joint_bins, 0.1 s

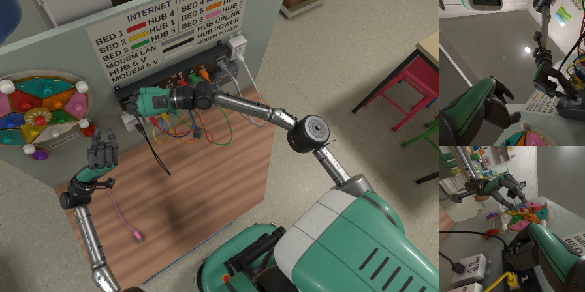R joints 109 4 -79 53 107 -30 -54, 692 181 358, 64 37 -67, -2 88 47, 0, tips 16 36 124, 16 56 126, 7 45 63, -10 43 56, -22 42 51. L joints 75 56 -58 68 30 74 -4, 630 284 418, 71 -47 52, 70 51 -50, 17, tips 15 -24 124, 15 -69 126, 7 -43 74, -10 -40 66, -21 -39 59. Torso joints 193. Base. Camera 238 261 1099, 28 -29 -92, -55 -83 9

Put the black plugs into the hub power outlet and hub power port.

128 128 129 127 128 127 127 1 128 128 128 128 128 128 128 128 128 128 128 128 128 128 128 128 128 128 128 128 128 128 45 128 128 128 128 128 128 128 128 128 128 128 128 128 128 128 128 128 128 128
